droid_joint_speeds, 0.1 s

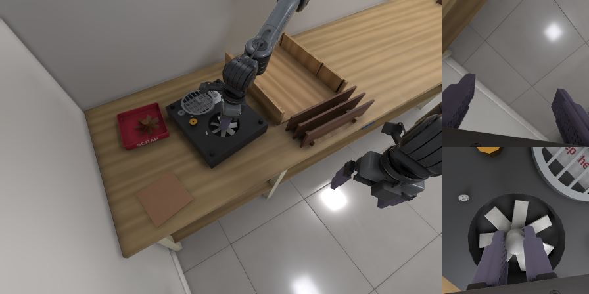R joints -14 8 4 97 8 -78 -127, 360 -370 58, 9 -18 -98, -89 -45 0, 23. L joints 15 -7 -24 81 -3 -98 28, 483 33 161, 0 0 -100, 0 100 0, 94. Torso joints 640. Base. Camera 765 -181 628, -46 -23 -85, -43 90 -1

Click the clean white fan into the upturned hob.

[-0.02, 0.01, 0.00, 0.07, 0.00, -0.06, 0.00, 1.00, 0.00, 0.00, 0.00, 0.00, 0.00, 0.00, 0.00, 0.00, -0.001, 0.000, 0.000, 0.00]
